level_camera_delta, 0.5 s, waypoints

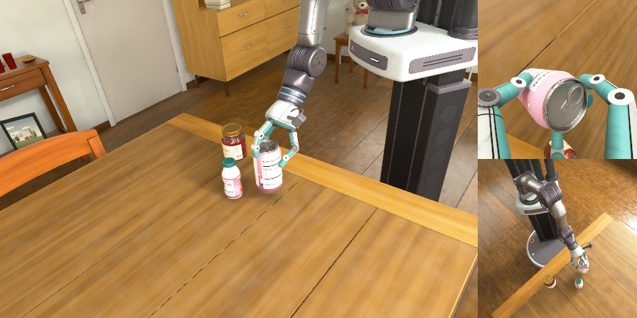R 7 439 648, -48 77 -42, -86 -33 39, 62, tips 0 -39 123, 30 17 123, -35 20 123. Camera 563, -7 56 83, 99 12 0

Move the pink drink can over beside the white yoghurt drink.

R486530494500501500485t500520495i480487493m523484493
